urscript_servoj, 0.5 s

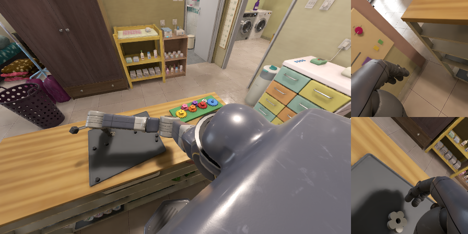R joints 14 56 -61 66 14 -79 61, 645 -115 849, 1 0 -100, 93 -36 1, 57, tips 15 11 125, 24 83 126, 6 83 125, -10 40 66, -21 39 59. L joints 107 4 -61 127 12 -92 -10, 331 411 875, 0 0 -100, -87 -50 0, 96, tips 15 12 123, 21 -106 124, 4 -106 125, -13 -107 122, -28 -104 102. Torso joints 560. Base. Head -50 48. Camera 84 -60 1420, 43 -51 -74, -76 -65 0
servoj([0.2504, 0.9730, -1.0678, 1.1496, 0.2513, -1.3761, 1.0711]) # right
rq_move(102) # right
set_thumb([0.015, 0.011, 0.125]) # right
set_index([0.024, 0.083, 0.126]) # right
set_middle([0.006, 0.083, 0.125]) # right
set_ring([-0.010, 0.040, 0.066]) # right
set_little([-0.021, 0.039, 0.059]) # right
servoj([1.8601, 0.0697, -1.0640, 2.2115, 0.2092, -1.6081, -0.1762]) # left
rq_move(0) # left
set_thumb([0.015, 0.012, 0.123]) # left
set_index([0.021, -0.106, 0.124]) # left
set_middle([0.004, -0.106, 0.125]) # left
set_ring([-0.013, -0.107, 0.122]) # left
set_little([-0.028, -0.104, 0.102]) # left
set_torso([0.560])
set_base([0.000, 0.000, 0.0000])
set_head([-0.8652, 0.8346])

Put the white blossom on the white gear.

servoj([0.2427, 0.9397, -1.0759, 1.1105, 0.2256, -1.3235, 1.0836]) # right
rq_move(140) # right
set_thumb([0.015, 0.017, 0.125]) # right
set_index([0.024, 0.075, 0.126]) # right
set_middle([0.006, 0.074, 0.126]) # right
set_little([-0.022, 0.039, 0.059]) # right
set_base([0.000, 0.000, 0.0001])
